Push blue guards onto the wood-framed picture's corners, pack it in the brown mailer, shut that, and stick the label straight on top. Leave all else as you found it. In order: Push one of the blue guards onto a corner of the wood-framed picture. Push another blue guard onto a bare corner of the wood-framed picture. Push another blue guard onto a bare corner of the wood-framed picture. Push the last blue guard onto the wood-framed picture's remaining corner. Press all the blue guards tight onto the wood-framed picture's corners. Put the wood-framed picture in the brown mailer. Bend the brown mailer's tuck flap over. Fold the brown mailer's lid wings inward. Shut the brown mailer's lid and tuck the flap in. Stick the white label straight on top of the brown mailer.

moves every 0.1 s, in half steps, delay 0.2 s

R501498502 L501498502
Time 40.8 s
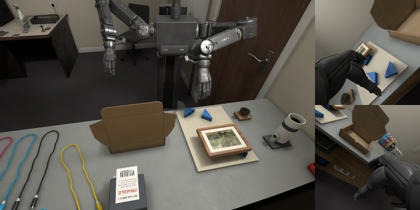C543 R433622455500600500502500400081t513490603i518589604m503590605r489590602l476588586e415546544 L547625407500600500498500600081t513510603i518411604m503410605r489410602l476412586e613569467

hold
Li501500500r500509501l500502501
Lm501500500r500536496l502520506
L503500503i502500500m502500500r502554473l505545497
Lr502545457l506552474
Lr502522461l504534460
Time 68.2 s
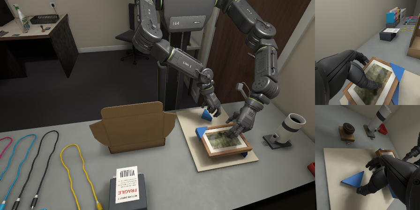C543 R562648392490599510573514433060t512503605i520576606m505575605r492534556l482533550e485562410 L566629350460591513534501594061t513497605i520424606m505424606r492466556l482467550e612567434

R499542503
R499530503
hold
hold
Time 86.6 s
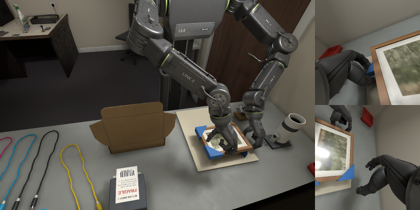C543 R549626328472596493583520448061t513502605i520576606m505576606r492534556l482533550e484547378 L597656350472595486456500590030t513482605i520440605m505439605r492466555l482468550e640578430

Lt500495500i500505500m500505500
Lt500495500i500505500m500505500
Lt500496500i500505500m500505500
Lt500495500i500505500m500505500
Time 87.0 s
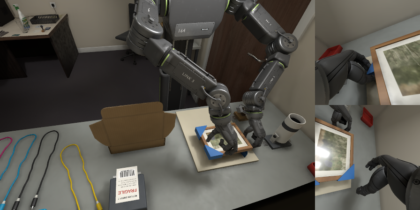C543 R549626328472596493583520448061t513502605i520576606m505576606r492534556l482533550e484547378 L597656350472595486456500590019t513476605i520445605m505445605r492466555l482468550e640578430

Lt499495500i500506500m500505500
Lt499495500i500506500m500505500
Lt500494500i500506500m500505500
Lt500499500i500503500m500505500
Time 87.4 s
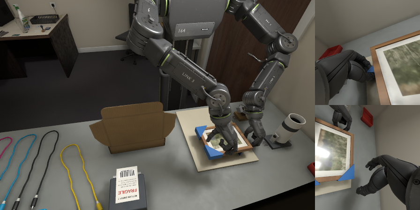C543 R549626328472596493583520448061t513502605i520576606m505576606r492534556l482533550e484547378 L597656350472595486456500590008t513471605i520451606m505451605r492466555l482468550e640578430

Lt501495498i500503499m500501499
Lt501491497i499504498m500502498r500500499l501499499
Lt501489496i499504498r500500497l501500498
Lt501491497m500503498
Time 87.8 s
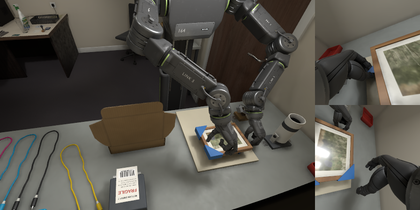C543 R549626329472596493583520448061t513502605i520576606m505576606r492534556l482533550e484547378 L597656350472595486456500590004t512471605i520454606m505454605r492466555l482468550e640578430

Lt500497499m500502499l500500498
Lt501499500m500501500r500500498l500500498
Li499504499
Lt501498500r500499498l500499499
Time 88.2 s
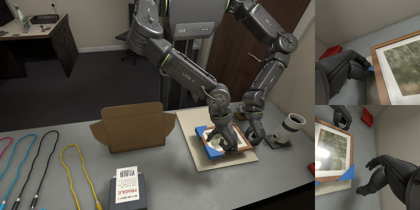C543 R549626328472596493583520448061t513502605i520576606m505576606r492534556l482533550e484547378 L597656350472595486456500590000t512465603i520455605m505455604r492466553l482467547e640578430

Lt501497499
Lt501496499l500499499
Lt501497499i500502499
L501498502t501496499i499503499
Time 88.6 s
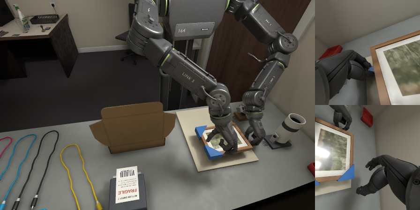C543 R549626328472596493583520448061t513502605i520576606m505576606r492534556l482533550e484547378 L597656350472595486456500590000t512466604i520456605m505456604r492465551l482466546e640578430

L505496502
L513494505t501497499i499503499
L524492516
L535494526l500500501
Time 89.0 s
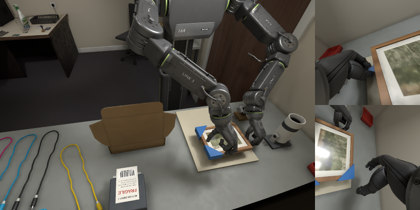C543 R549627328472596493583520448061t513502605i520576606m505576606r492534556l482533550e484547378 L598655350472595486456500590000t512466604i520455605m505456604r492465550l482466545e641578430

L541496534m500501500
L544496535
L535498531
L522498521l500500499
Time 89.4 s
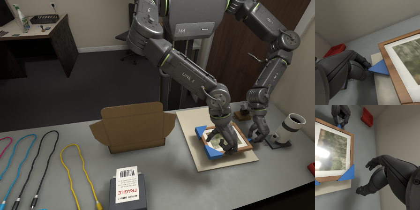C543 R549626329472596493583520449061t513502605i520576606m505576606r492534556l482533550e484547378 L604655355473595486456500590000t512466604i520456605m505456604r492465550l482466546e646576435

L512498512
L504498505
hold
hold
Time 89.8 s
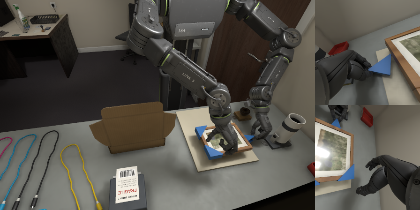C543 R549626329472596493583520448061t513502605i520576606m505576606r492534556l482533550e484547378 L608655358472595486456500590000t512466604i520456605m505456604r492465550l482466545e648575438

Le497486484
Le498470470
Le497456458
Le492454451
Le490450452
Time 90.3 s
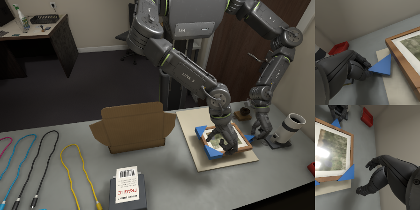C543 R549626329472596493583520448061t513502605i520576606m505576606r492534556l482533550e484547378 L608655358472595486456500590000t512466604i520456605m505456604r492465550l482466545e648571435

L499498503e486450452
Le482454453
hold
hold
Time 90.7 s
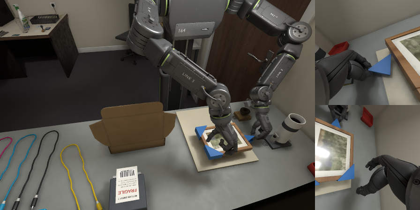C543 R549626328472596493583520448061t513502605i520576606m505576606r492534556l482533550e484547378 L608655358472595486456500590000t512466604i520456605m505456604r492465550l482466545e646563427

hold
L499498503
hold
hold
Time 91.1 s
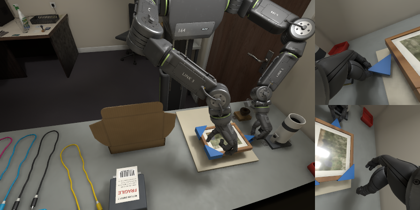C543 R549627328472596493583520448061t513502605i520576606m505576606r492534556l482533550e484547378 L608655358472595486456500590000t512466604i520456605m505456604r492465550l482466545e646561425

L497498508504504500500
L491498515508508499500
L486498528516516497500e502482495
L480496539523522497500e501480493
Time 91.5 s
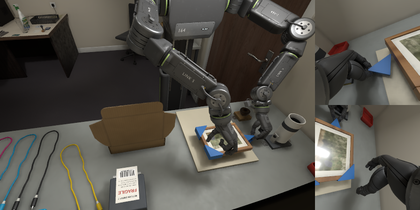C543 R549627328472596493583520448061t513502605i520576606m505576606r492534556l482533550e484547378 L607655359472595489457498590000t512466604i520456605m505456604r492465550l482466545e646560425

L476496550526530495500e506480498
L470496557524538496500e508484503
L468498562518546496500t502496499i499504499m500501499e511494510
L467498565510554498500t502495499m500502499r500499499e518496521
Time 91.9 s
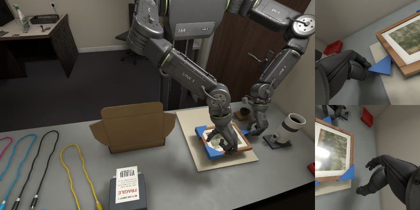C543 R549627329472596493583520449061t513502605i520576606m505576606r492534556l482533550e484547378 L604655367474596506472486595000t512466604i520456605m505456604r492465550l482466545e647557425

L465498565504558500500l500499499e515502520
L464498562503560501500t501494498i499505498r500499498e514498518
L461498556501560502500e503494503
L459498551500562500500t501494498e496490491
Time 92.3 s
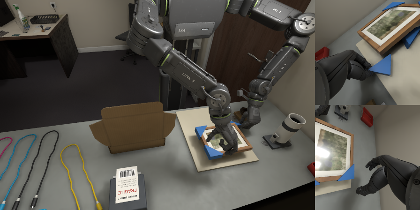C543 R549626329472596493583520448061t513502605i520576606m505576606r492534556l482533550e484547378 L598654378480596518504482598000t513466604i520456606m505457604r492464549l482466545e650557429

L454498544500562500500e485486476
L451498539500562500500e479480466
L448498531500562500500e466476452
L448498527500560500500t502495499e451470436
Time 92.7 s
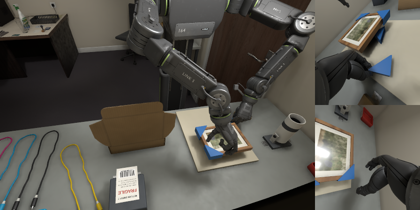C543 R549626329472596493583520448061t513502605i520576606m505576606r492534556l482533550e484547378 L591654386487596525540482590000t512466604i520456605m505457604r492464548l482465544e649555427

L448498521501558502500t502494498e438460427
L452496514502554499500e421454419
L456498508500550500500e434472439
L457498506499548498500
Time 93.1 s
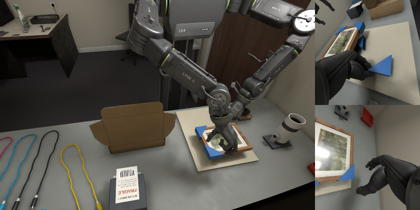C543 R549627329472596493583520448061t513502605i520576606m505576606r492534556l482533550e484547378 L583654389496596528568482571000t513466604i520456605m505457604r492464548l482465544e640550416

L457500508500546500500t501497499i499504498m500500501
L465502509501536502500r500501501e507552517
L479508507501522502500i499504499l501501501e508548518
Le506532513
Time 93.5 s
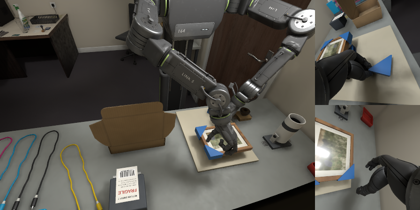C543 R549627328472596493583520449061t513502605i520576606m505576606r492534556l482533550e484547378 L576655390504596528585482550000t513466604i520456605m505457604r492464548l482465544e636552413

L495504504500504500500t501497499i499503499
Lt500499500i500501499l500499500
Lt500501500i500499500
Lt500501500i500499500m500498500
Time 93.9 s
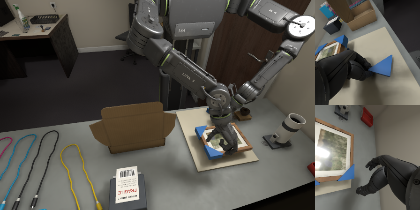C543 R549627328472596493583520448061t513502605i520576606m505576606r492534556l482533550e484547378 L575656390505596528587482546000t512466604i520456605m505457605r492465549l482466545e637556415

Lt500502500i500498500m500497500l500500499
Lt500503500i500497500m500496500
Lt500506500i500494499m500493500l500501500
Lt500511500i500489500m500488501r500501502l500501503
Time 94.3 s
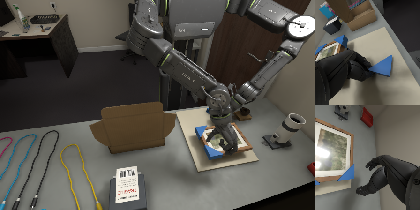C543 R549626329472596493583520448061t513502605i520576606m505576606r492534556l482533550e484547378 L575656390505596528587482546002t512468604i520454605m505455604r492465549l482465544e637556415

Lt500516500i500485500m500484501r500502503
Lt500514500i500486500m500485500
Lr500500502l500500501
Lm500496500r500500502l500500501
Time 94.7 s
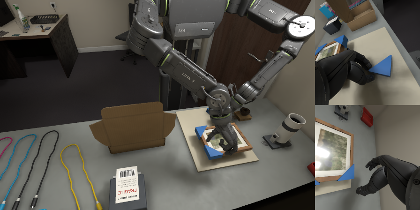C543 R549627328472596493583520448061t513502605i520576606m505576606r492534556l482533550e484547378 L575656390505596528587482546031t512483604i520439605m505439605r492467552l482466547e637556415

Ll500500501
Lr500500503l501501503
hold
hold
hold
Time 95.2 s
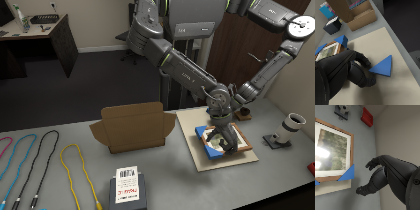C543 R549627328472596493583520448061t513502605i520576606m505576606r492534556l482533550e484547378 L575656390505596528587482546039t512487604i520435605m505435605r492467555l482467549e637556415

hold
L499484503e506496504
L499464503t501503500i500497500m500497500e519490514
L499430503499494498500t501505500i500494500m500494500e538478527
L500406504497486497500t500502500i500497500m500497500e549472538
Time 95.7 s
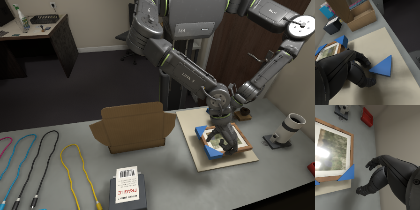C543 R549627328472596493583520448061t513502605i520576606m505576606r492534556l482533550e484547378 L575653390505596528587482546040t512487604i520435605m505435605r492467556l482467550e638555415

L500400509496472495500t500506500i500494500m500494500e550464539
L499412513495460493500t500507500i500493500m500493500
L496442515492446491500
L495472518491436489500
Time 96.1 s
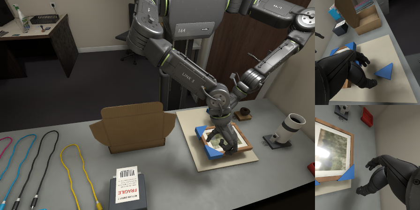C543 R549626329472596493583520449061t513502605i520576606m505576606r492534556l482533550e484547378 L575638391504596526579481558053t513493604i520427605m505427605r492467556l482467550e646550422

L495492518488430488500m500499500
L496498517489426490500
L498500516486426489500
L498504516489428490500
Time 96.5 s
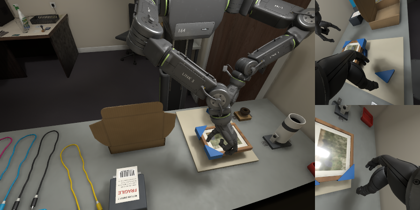C543 R549626329472596493583520448061t513502605i520576606m505576606r492534556l482533550e484547378 L575635394502598522550480585061t513497604i520424605m505424605r492467556l482467550e650555428

L496520515489438490500
L495536513492448492500e470552491
L496546511493464494500
L497542508496476495500
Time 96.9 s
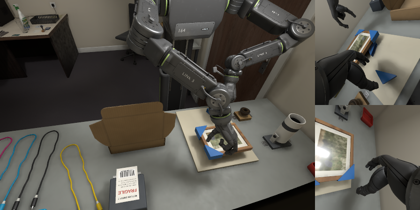C543 R549626329472596493583520448061t513502605i520576606m505576606r492534556l482533550e484547378 L574637396500599516512484598061t513497604i520424605m505424605r492467556l482467550e647565429

L498528505
hold
hold
hold
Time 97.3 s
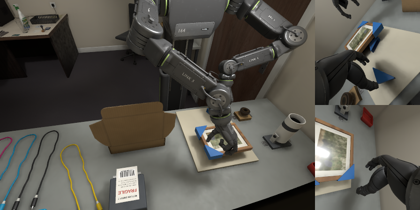C543 R549627328472596493583520449061t513502605i520576606m505576606r492534556l482533550e484547378 L574643396500599514502486599061t513497604i520424605m505424605r492467556l482467550e644570429

L502510504
L503524503
L504538505
L502546504
L501550502
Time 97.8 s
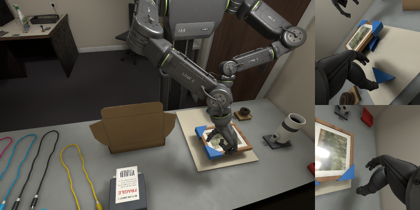C543 R549626328472596493583520448061t513502605i520576606m505576606r492534556l482533550e484547378 L575646396500599514502486599061t513497604i520424605m505424605r492467556l482467550e644572429

L499548503e487520499
L501538502e488514497
L499526503
L499514503
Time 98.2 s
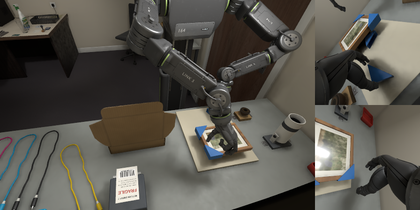C543 R549626329472596493583520448061t513502605i520576606m505576606r492534556l482533550e484547378 L575654396500599514502486599061t513497604i520424605m505424605r492467556l482467550e642575430

hold
hold
Lt500496500i500504500m500503500
Lt500491500i500510500m500508500
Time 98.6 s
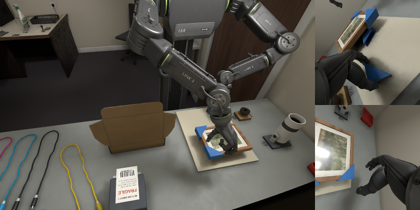C543 R549626329472596493583520448061t513502605i520576606m505576606r492534556l482533550e484547378 L575657397500599514502486599061t513497604i520424605m505424605r492467556l482467550e641576430

Lt500487500i500514500m500512500
Lt500488500i500513500m500512500
Lt500493500i500512500m500512500
Lt500499500i499500500m500500499
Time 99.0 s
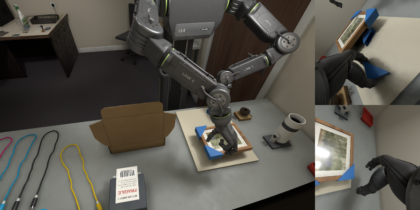C543 R549626328472596493583520448061t513502605i520576606m505576606r492534556l482533550e484547378 L575657397500599514502486599041t513488605i521436605m505434605r492467556l482467550e641576430

Lt501494499i499499500m500499499r500499499l500500499
Lt501488498i498500499m500499499r500500497l500500498
Lt501488498i499504499m500502499
Lt500488498i499508499m500506499l501500498
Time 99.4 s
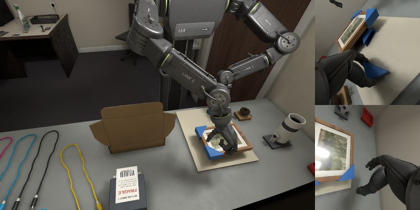C543 R549626329472596493583520448061t513502605i520576606m505576606r492534556l482533550e484547378 L575657397500599514502486599038t513486604i520436605m505435605r492466555l482467550e641576430

Lm500507499r500500497l501500498
hold
Ll500500498
Lt501488498m501503499r499500498l500500498
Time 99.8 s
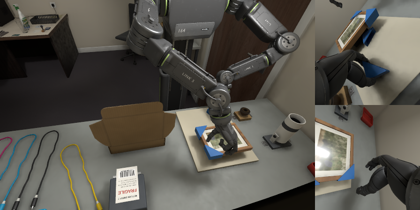C543 R549626329472596493583520448061t513502605i520576606m505576606r492534556l482533550e484547378 L575657397500599514502486599034t512485604i520439605m504438605r492467551l483467547e641576430

hold
Lr500500498l500500498
R500498504500502500500 L498498501
R503500507500506496500 L498484501
R508500514502514490500 L500464500
R515502524506528478500 L501434497499504498500r499499499l500499499
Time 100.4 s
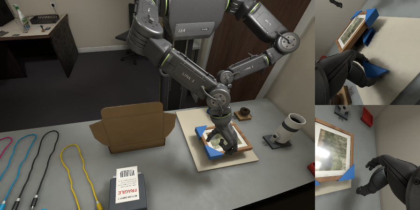C543 R550627329473596493583520448061t513502605i520576606m505576606r492534556l482533550e484547378 L575656396500599514502486599034t512485604i520439605m505438605r492467549l482467544e641576430

R523504533508540468500 L502414495498510496500e522452490
R529506542511550460500 L506406484498518494500e522438486
R533506547511556456500 L511414469497526493500
R532508549511558456500 L521438443496534491500i499506499r500499499l500499500
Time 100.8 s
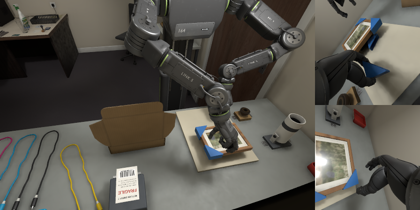C543 R554627334488599502573510432061t513502605i520576606m505576606r492534556l482533550e481549378 L575643395502599513506487599034t512485604i520439605m505438605r491466548l482466543e645569429

R533508551511558454500 L527464423497542488500
R535510550511558454500 L535484406497546488500
R535514550511556456500 L541494399496548486500e495450474
R530528544511550460500 L542496397494550487500e489450470
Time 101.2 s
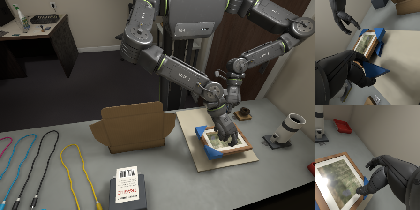C543 R561629342516598508547500412061t513502605i520576606m505576606r492534556l482533550e475558381 L580635383512599510528487595034t512485604i521439604m505438605r491465547l482465543e647559426

R522540536509542466500 L542498397494550487500e480452463
R515546524507530475500 L542498397494550487500e471452458
R510542518504520483500 L542498397494550487500e463456455
R504526509 L542496397494550487500e459468457
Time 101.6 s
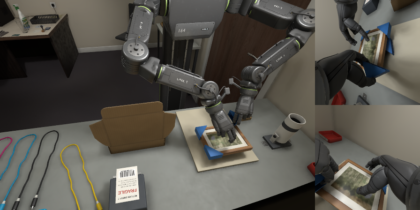C543 R566635349538592507521498402061t513502605i520576606m505576606r492534556l482533550e474571386 L588636365521598503554486583033t512485604i521439604m505438605r491465547l482465543e644551420

L542496397494550485500e456488460
R499502503 L540498397494548485500e454508465
L538502403494548487500
L530516424493542490500
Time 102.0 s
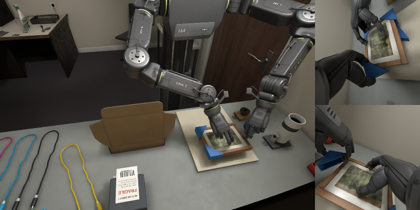C543 R567638349542591506517498401061t513502605i520576606m505576606r492534556l482533550e474575387 L596635346528596493575482564033t512485604i521439604m505438605r491465547l482465543e637547413

L521532447494538492500
L512538473497528493500
L506534489498520494500
L502520499
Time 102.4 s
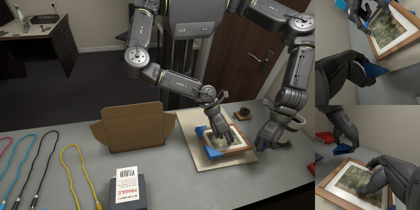C543 R567638349542591506517498402061t513502605i520576606m505576606r492534556l482533550e474575387 L601640334531594484586480546033t512485604i521439604m505438605r491465547l482465543e631556410

hold
hold
hold
hold
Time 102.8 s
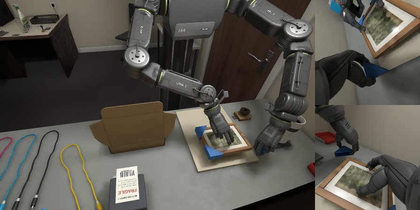C543 R567638350542591506517498402061t513502605i520576606m505576606r492534556l482533550e474575387 L601642333531593482588479542033t512485604i521439604m505438605r491465547l482465543e629559410

hold
hold
L498498505
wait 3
R497508503 L492504506497500488500t501490499m501502500r500499500l500499499
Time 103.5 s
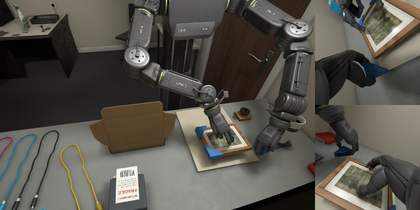C543 R567638350542591506517498402061t513502605i520576606m505576606r492534556l482533550e474575387 L601642334531593482588479542033t512485604i521439604m505438605r491465547l482465543e630559410

R495516504 L484508509496498480500t501492499i498504500
R495520504 L480510509496498480500t501493499i498503500m501501500
R494516502 L478506505
R496512502 L477504503t501494499l500501501e479496487
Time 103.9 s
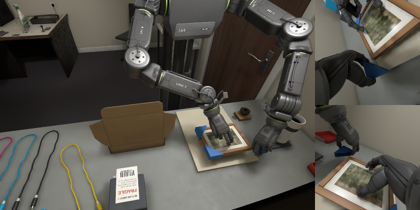C543 R566641350542591506517498402061t513502605i520576606m505576606r492534556l482533550e475576388 L600644334539590481586472543034t513485604i520439605m505438605r492464547l481464542e627556408

R498508501 L477504503i499503500m501500500
L484504503r500500501l501501501
L490504502t500494499i499502500l501500501
L494506501502500504500r500500501
